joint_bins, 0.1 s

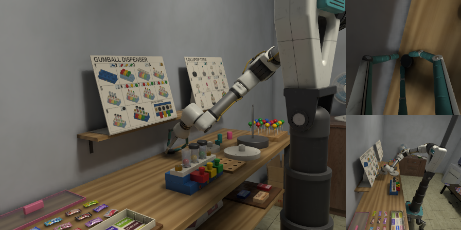R joints 65 26 -115 73 15 -49 -71, 755 -164 823, 68 -13 -72, -71 13 -69, 38, tips 0 -22 198, 24 11 199, -25 11 199. Torso joints 502. Base. Camera -308 808 1235, 72 -68 -16, -69 -72 -4

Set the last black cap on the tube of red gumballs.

128 128 128 128 128 128 128 58 128 128 128 128 128 128 128 128 128 128 128 128 128
